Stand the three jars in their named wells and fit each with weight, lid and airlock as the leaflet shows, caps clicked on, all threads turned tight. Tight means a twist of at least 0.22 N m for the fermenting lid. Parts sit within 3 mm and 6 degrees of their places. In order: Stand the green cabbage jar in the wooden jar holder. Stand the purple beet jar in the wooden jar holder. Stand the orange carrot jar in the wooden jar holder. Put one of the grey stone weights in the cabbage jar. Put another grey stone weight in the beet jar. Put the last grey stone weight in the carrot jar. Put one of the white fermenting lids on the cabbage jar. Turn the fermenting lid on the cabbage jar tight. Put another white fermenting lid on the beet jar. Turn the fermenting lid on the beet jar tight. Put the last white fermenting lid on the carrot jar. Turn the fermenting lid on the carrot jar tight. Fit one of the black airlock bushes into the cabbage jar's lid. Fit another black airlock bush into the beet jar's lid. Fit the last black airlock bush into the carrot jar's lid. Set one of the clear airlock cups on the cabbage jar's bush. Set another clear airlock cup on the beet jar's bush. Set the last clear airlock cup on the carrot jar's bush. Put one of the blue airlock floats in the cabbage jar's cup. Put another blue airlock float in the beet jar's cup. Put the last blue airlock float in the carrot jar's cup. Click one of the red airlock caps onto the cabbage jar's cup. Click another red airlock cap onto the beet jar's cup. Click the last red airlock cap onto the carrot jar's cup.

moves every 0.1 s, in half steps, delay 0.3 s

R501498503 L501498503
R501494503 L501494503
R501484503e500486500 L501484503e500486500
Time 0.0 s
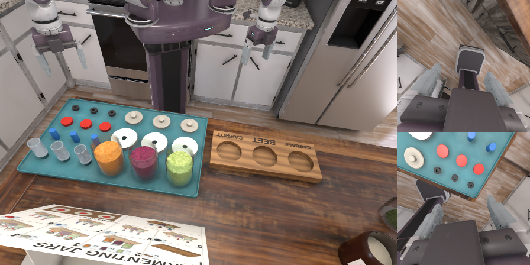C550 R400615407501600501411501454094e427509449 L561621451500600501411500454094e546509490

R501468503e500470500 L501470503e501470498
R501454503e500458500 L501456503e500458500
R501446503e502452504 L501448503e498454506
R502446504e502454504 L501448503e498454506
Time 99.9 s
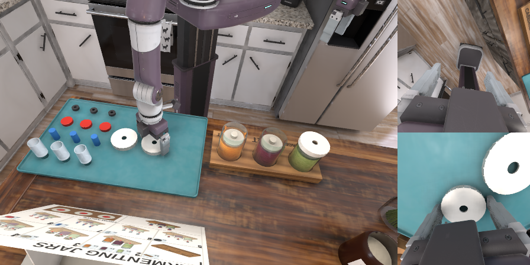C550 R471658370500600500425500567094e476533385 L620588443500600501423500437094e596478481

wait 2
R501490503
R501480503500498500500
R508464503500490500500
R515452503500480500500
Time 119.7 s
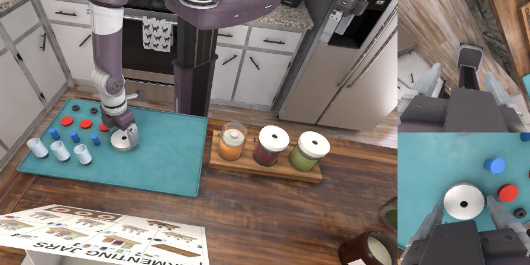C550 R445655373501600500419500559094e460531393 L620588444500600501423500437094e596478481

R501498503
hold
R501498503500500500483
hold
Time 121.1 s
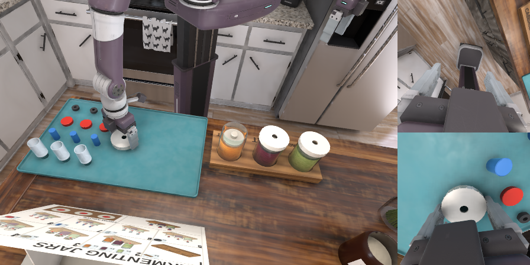C550 R445657373501600500418500558086e460534393 L620588443500600501423500437094e596478481

R555458496500434500500
R567458496500420500500
R575458494502408501500
R581460493502402501500
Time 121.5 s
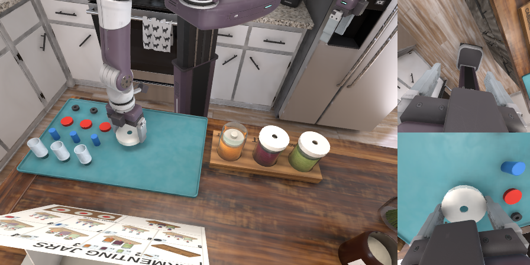C550 R452649372500600500405500530086e464527392 L620588444500600501423500437094e596478481

R584460492500400500500
R584460492501400498500
R583458494501400498500
R583458494500400500500
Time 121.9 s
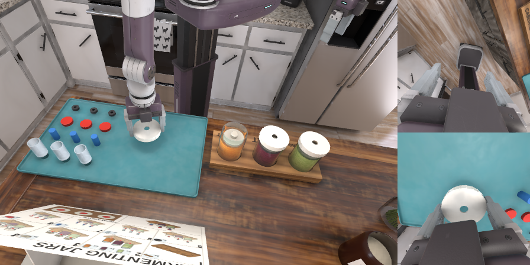C550 R468641370499600500407499464086e475518390 L620588443500600501423500437094e596478481

R583458494500398500500
R584460495502398501500
R584460495502400501500
R584458492501400498500
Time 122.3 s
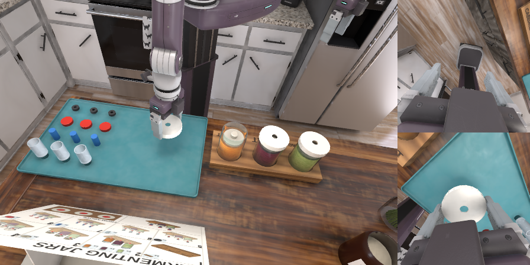C550 R483633368499600500446499416086e488509390 L620588443500600501423500437094e595478481

R583462494501400498500
R583468494501398498500
R584476492500398500500
R584482492500400500500
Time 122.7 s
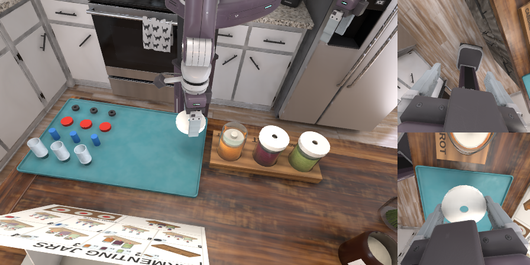C550 R502624366499600500525500403086e501502392 L620588443500600501423500437094e595478481

R578484494500406500500
R573486495501412498500
R563486495501424498500
R551488495501438498500
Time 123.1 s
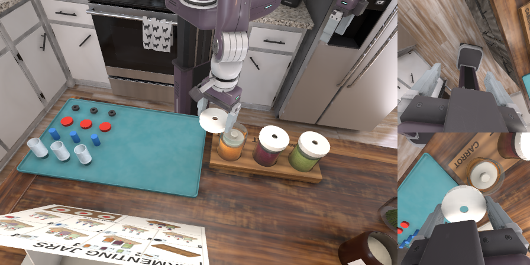C550 R519619365498600499583501445086e513499394 L620588443500600501423500437094e595478481

R537492498500456500500
R524498499498470499500
R513502502498484499500
R506504502501494498500
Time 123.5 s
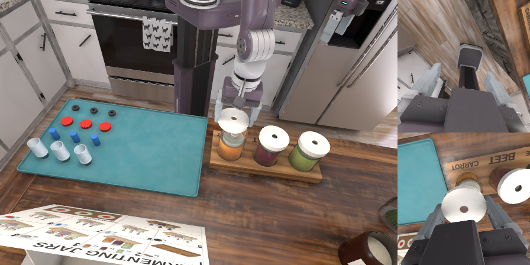C550 R531617363499600500600501493086e521499396 L620588444500600501423500437094e595478481

hold
R499500502500500500500
hold
hold
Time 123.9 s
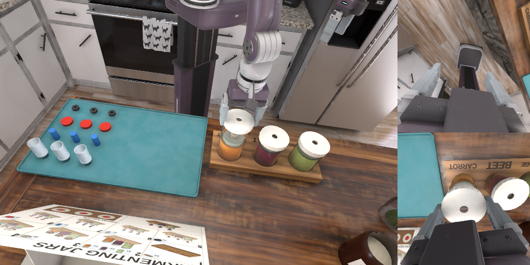C550 R534618363500600500600500503086e523499395 L620588444500600501423500437094e595478481

hold
R499500502
R499506502
R499508502
R498510503
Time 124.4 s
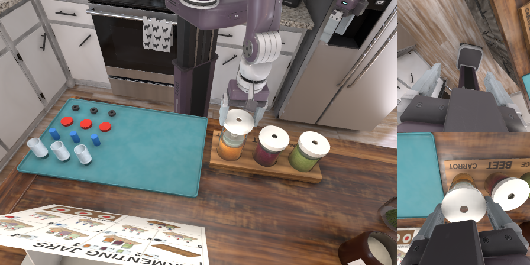C550 R534618363499600500600501503086e523500395 L620588444500600501423500437094e595478481

R498510503
R501510503
R501510503
R501510503
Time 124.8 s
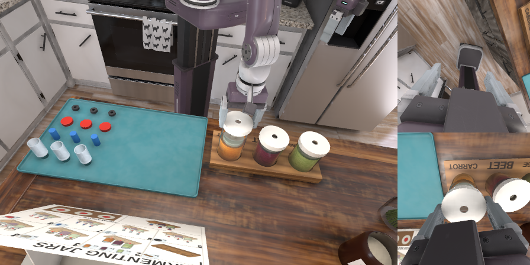C550 R534620363499600500600501503086e523501394 L620588443500600501423500437094e595478481

R498510503
R498510503
R498510503
R499510502
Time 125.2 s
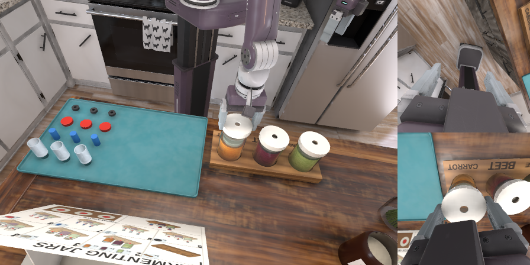C550 R534623363499600500600501503086e523503393 L620588443500600501423500437094e595478481

R501508503
R501508503
R501510503
R499510502
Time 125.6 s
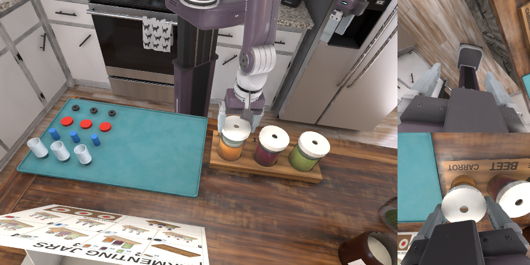C550 R534625363499600500600501503086e524505392 L620588443500600501423500437094e595478481

R499510502
R498510503
R499510504
R501508503
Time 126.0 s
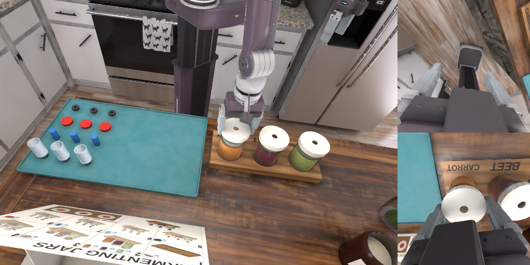C550 R534628363499600500600501503086e524507391 L620588443500600501423500437094e595478481

R501498503
hold
hold
hold
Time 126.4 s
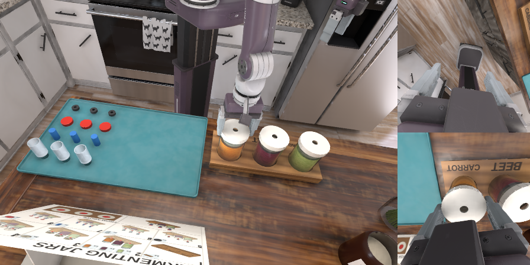C550 R534629363499600499600501503086e524508391 L620588444500600501423500437094e595478481

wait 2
R501500503
R501502503500506500500
R501504503500544500500
R501504503498586499500
R501504503499606497500
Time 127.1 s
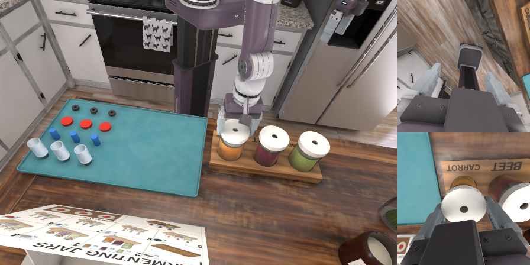C550 R534629363499600500600501503086e524508391 L620588443500600501423500437094e595478481

R501504503501610498500
R501504503499612497500
R501504503499612497500
R501504503499610497500
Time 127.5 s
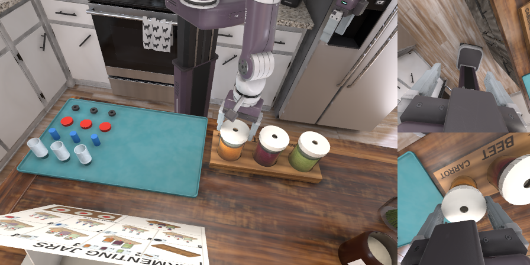C550 R534629363499600499589501455086e524508391 L620588444500600501423500437094e595478481

R501504503499610497500
R501504503499612497500
R501504503498612499500
R501504503498612499500
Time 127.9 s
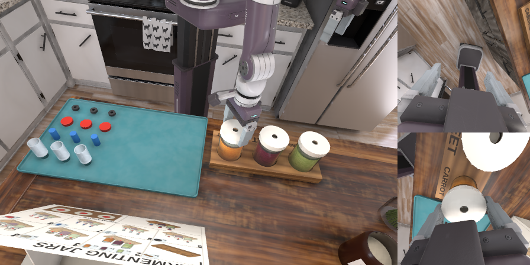C550 R534629363499600501530501405086e524509391 L620588444500600501423500437094e595478481

R501504503498612499500
R499504502498610499500
R501504503498610499500
R499504504500612500500
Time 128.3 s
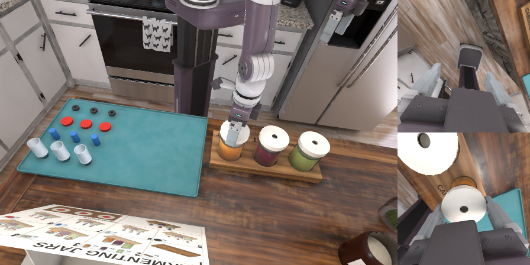C550 R534629363499600501452501412086e524509391 L620588444500600501423500437094e595478481

R499504504501612498500
R499504504501612498500
R501504503499610497500
R501504503499610497500
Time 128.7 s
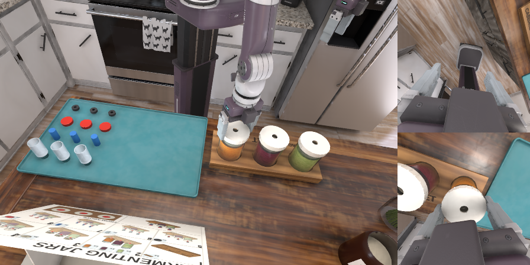C550 R534630363500600500404500473086e524509391 L620588444500600501423500437094e595478481

R501504503499612497500
R501504503499612497500
R501504503499612497500
R501504503498610496500
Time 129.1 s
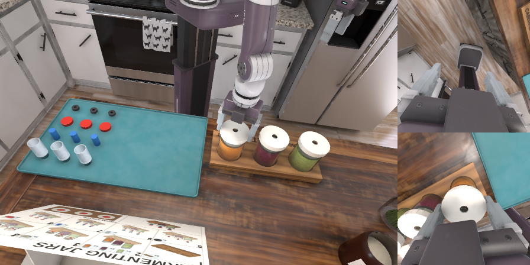C550 R534630363500600500413500550086e524509390 L620588444500600501423500437094e595478481

R501504503498610496500
R501504503497612498500
R501506503498612499500
R501506503498610499500
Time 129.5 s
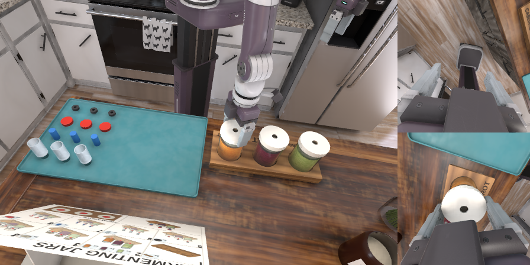C550 R534630363500600501476499597086e524509390 L620588444500600501423500437094e595478481

R501506503498604499500
R501504503498568499500
hold
hold
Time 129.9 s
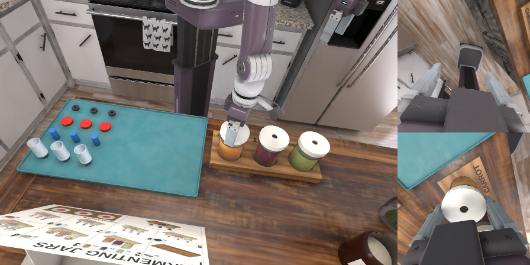C550 R534630363500600500544500590086e524509390 L620588444500600501423500437094e595478481

hold
R501502503
R501500503499500502510
hold
hold
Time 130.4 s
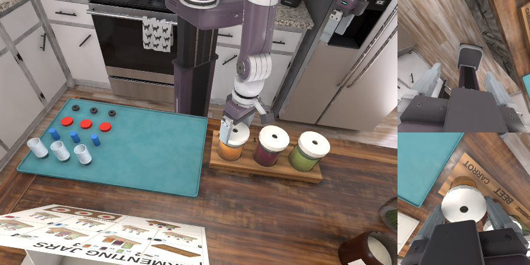C550 R534630363501600499575500566086e524509390 L620588444500600501423500437094e595478481

R498498503
R498496503500494500500
R498496503500456500500
R499498502500412500500
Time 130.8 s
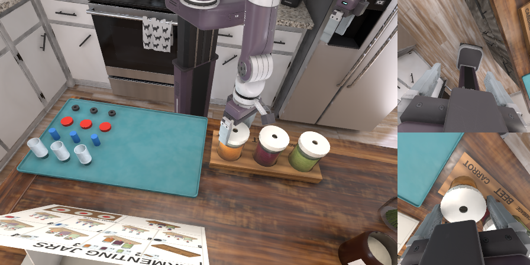C550 R534630363500600499575501566094e524509391 L620588443500600501423500437094e595478481

R499498502500390500500
R501498503500388500500
R501498503499388502500
R501500503499388502500
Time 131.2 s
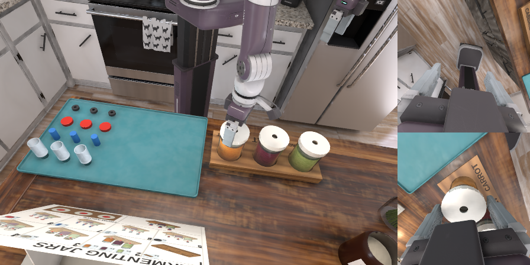C550 R534630363500600499542500591094e524509391 L620588444500600501423500437094e595478481

R499498502500386500500
R499498502500386500500
R499498502499386502500
R501498503499388502500
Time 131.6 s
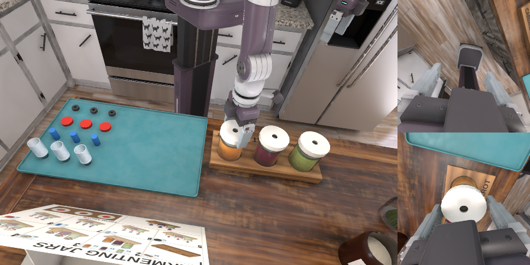C550 R534630363501600500463500593094e524509391 L620588443500600501423500437094e595478481

R501498503499388502500
R499498502500394500500
R499498502500432500500
hold
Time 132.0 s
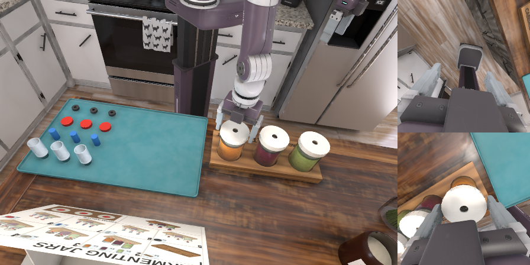C550 R534630363501600500407501536094e524509391 L620588443500600501423500437094e595478481

hold
R501498503500500500483
hold
hold
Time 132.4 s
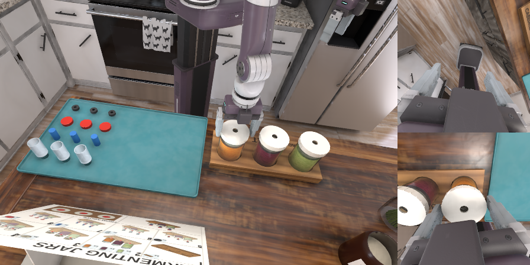C550 R534630363501600501400501496094e524509391 L620588443500600501423500437094e595478481

hold
R501500503
R499510504
R499518504500508500500
R499520504500540500500
R499520504500576500500
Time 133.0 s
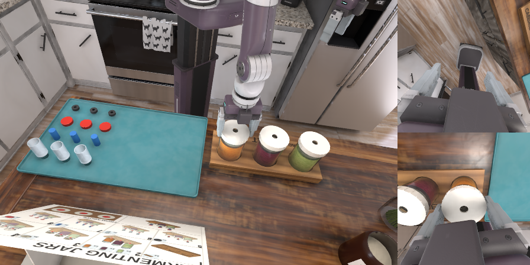C550 R534630363501600501400501496086e524509391 L620588444500600501423500437094e595478481

R499522504501594498500
R499520504501598498500
R499520504501598498500
R499520504502598497500
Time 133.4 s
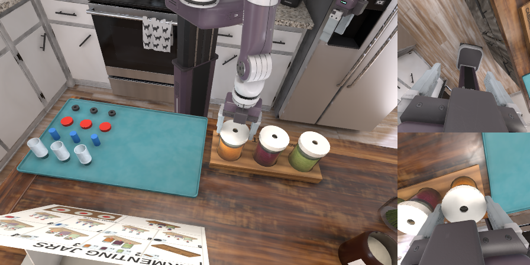C550 R534630363500600500405500532086e524510390 L620588444500600501423500437094e596478480

R499520504502598497500
R499520504499598497500
R501520503499600497500
R501520503499596497500
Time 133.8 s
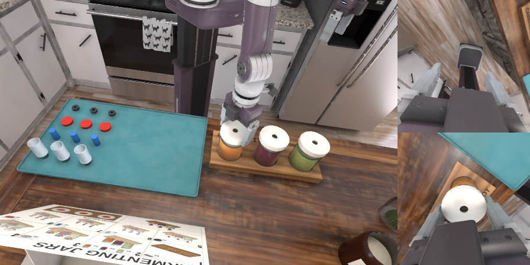C550 R534630363500600500448500585086e524510390 L620588444500600501423500437094e596478480

R501522503499572497500
R501522503500546500500
R501522503500532500500
R499522504500530500500
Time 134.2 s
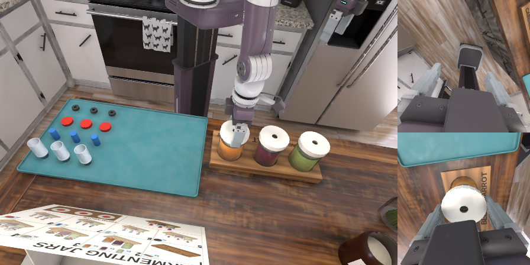C550 R534630363500600500513500599086e524510390 L620588444500600501423500437094e596478480

R499524504500530500500
R499524504500530500500
R499524504500524500500
R501524503500516500500
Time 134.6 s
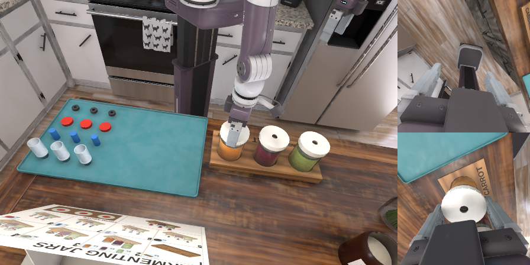C550 R534630363500600499536501593086e524510390 L620588444500600501423500437094e595478480

R501500498500498500500
hold
hold
hold
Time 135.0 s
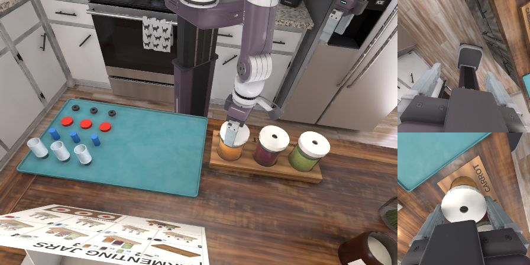C550 R534630363500600499547501588086e524510390 L620588444500600501423500437094e596478480

hold
R499498502500500500500
hold
hold
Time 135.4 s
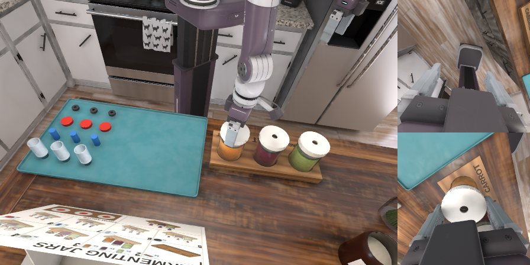C550 R534630363500600500545500589086e524510390 L620588444500600501423500437094e595478481

hold
hold
hold
hold
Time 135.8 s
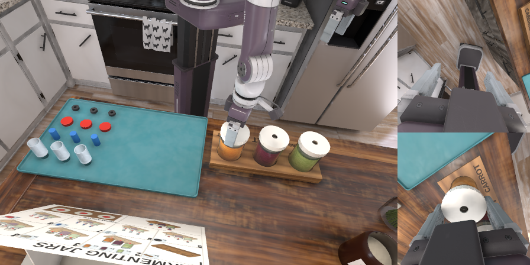C550 R534630363500600500545500589086e524509390 L620588443500600501423500437094e595478481

hold
R499498502500500500510
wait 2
R499498504
hold
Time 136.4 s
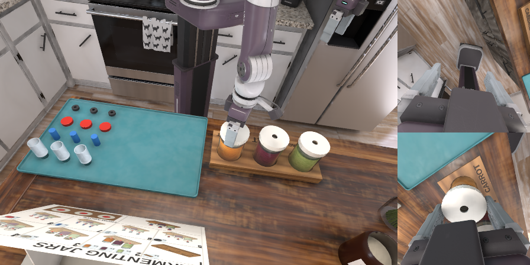C550 R534630363500600500545500589094e524509390 L620588443500600501423500437094e595478481

R501494503
R500486500
R497476501
R491466503500498500460
R479466510500494500460
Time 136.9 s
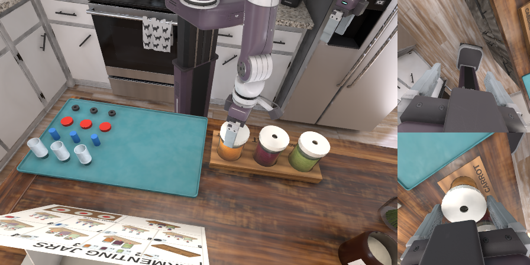C550 R534630363500600500545500589094e524509390 L620588443500600501423500437094e595478481

R463472516500490500460
R444480523500484500488
R428488527500480500500
R410500535499476502500
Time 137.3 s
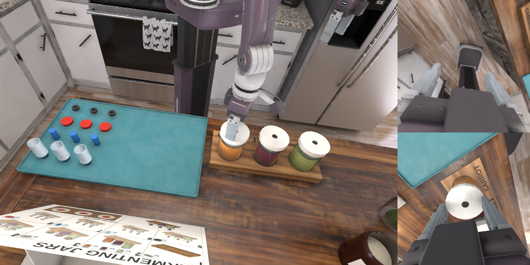C550 R532624363500600500543500590058e522504393 L620588443500600501423500437094e595478481

R396514539499472502500
R385524544501468503500
R381528547501466503500
R381530547501466503500
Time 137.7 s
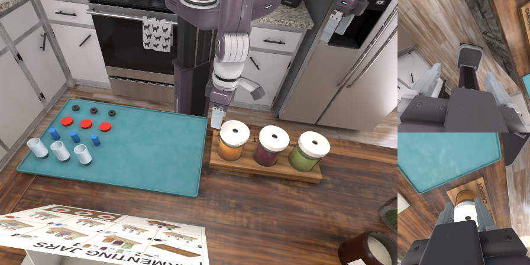C550 R518622368501600499531501595046e513500395 L620588444499600501423500437094e595478481

R381532547501468503500
R380532548501468503500e404528516 Le501500498
R380530548501468503500e402530529 Le502500497
R380530548502466501500e404532538 Le502498497
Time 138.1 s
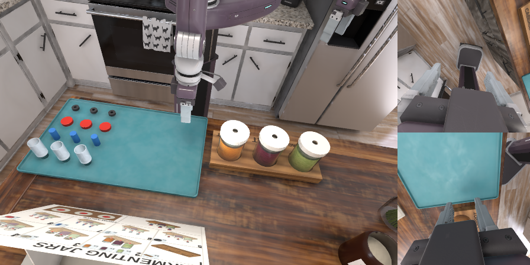C550 R494627377501600499507501600046e495502394 L620588443499600501423500437094e595478481

R380530548500466500500e406534541 Le502498497
R380530548499468502500e411536545 Le502498497
R379530550501468503500
R386532547501468503500
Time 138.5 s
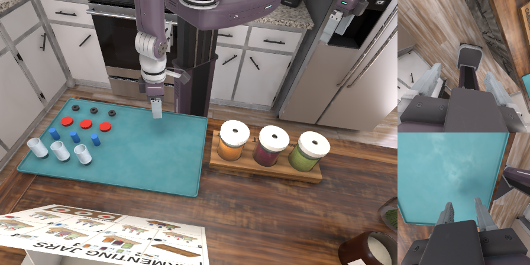C550 R470634387501600500484500599046e476508399 L620588443499600501423500437094e596477480

R395532544501472503500
R411530538501476503500
R429530532502480504500
R449530524502484504500
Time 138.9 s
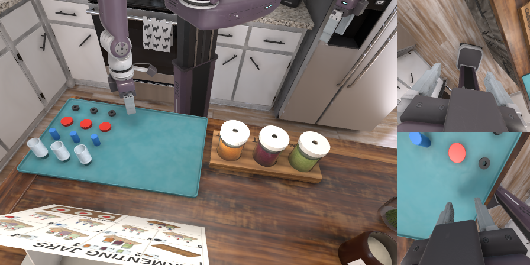C550 R446641396502600499461501592046e458516409 L619588444500600501423500437094e596477480

R464528515501490503500
R480522509
R491514503499498502500
R497506501
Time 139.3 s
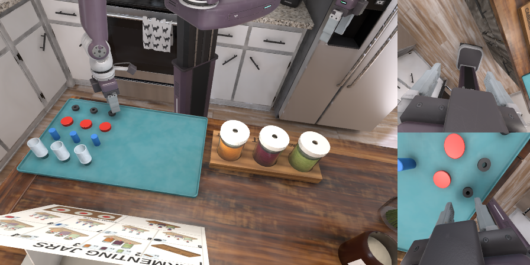C550 R430647402502600500448501585046e448524414 L619588444500600501423500437094e596477480

R502502501
hold
hold
hold
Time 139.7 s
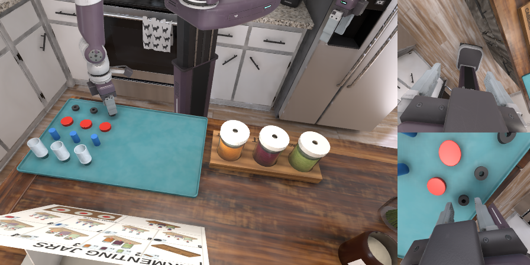C550 R427651403501600500446501584046e446527415 L619588444500600501423500437094e596477480

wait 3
R502498501
hold
hold
R502510501
R502522501
R502526501
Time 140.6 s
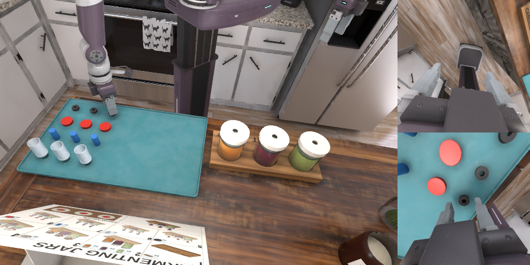C550 R428651403501600500446501584046e446528415 L619588444500600501423500437094e596477480

R501522503
R501514503
hold
hold
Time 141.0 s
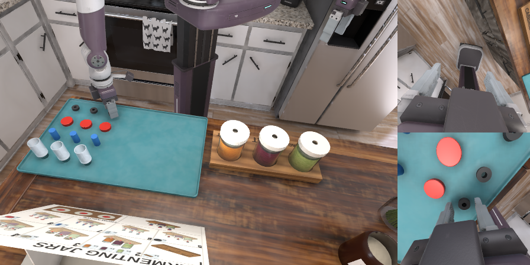C550 R428655403501600500446501584046e445531414 L619588444500600501423500437094e596477480

R502496501500500500470
R502498501
hold
hold
